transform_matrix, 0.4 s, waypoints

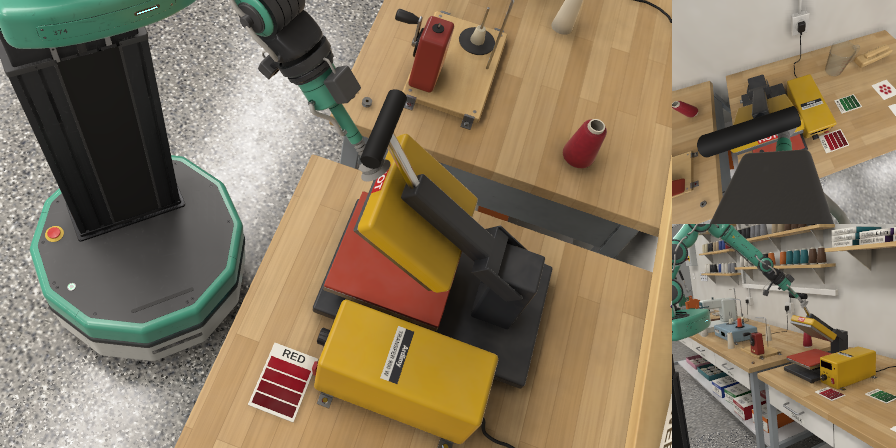R 574 301 368, 58 34 -74, 50 -86 0, 40. Camera 1022 -45 1206, -41 27 -87, 42 90 8
matrix: 0.638 0.504 0.583 0.574 0.369 -0.864 0.343 0.301 0.676 -0.003 -0.737 0.368; gripper: 0.040

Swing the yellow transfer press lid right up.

matrix: 0.645 0.507 0.571 0.589 0.377 -0.862 0.339 0.315 0.664 -0.004 -0.747 0.388
